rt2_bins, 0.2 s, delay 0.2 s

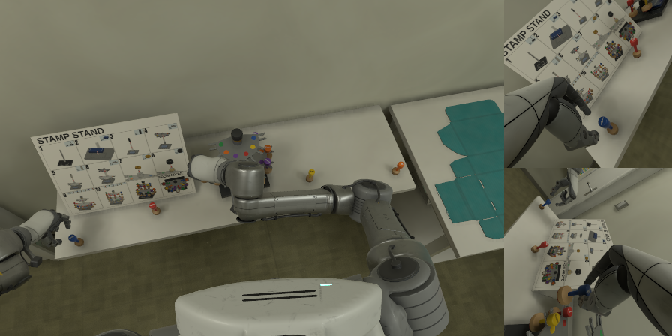R 560 53 204, 50 -1 -86, 38 90 21, 10, tips 15 31 134, 17 66 135, 7 48 68, -11 46 60. L 515 505 89, 0 0 -100, -86 50 0, 19, tips 14 -26 134, 17 -75 136, 7 -46 80, -11 -44 71. Base. Camera 81 28 1144, 43 -11 -90, -25 -97 0

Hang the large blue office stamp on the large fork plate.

0 116 116 109 128 127 120 255 128 128 128 128 128 128 128 128 128 128 128 128 128 128 128 128 128 128 208 128 128 128 128 128 128 128 128 128 128 128 128 128 128 128
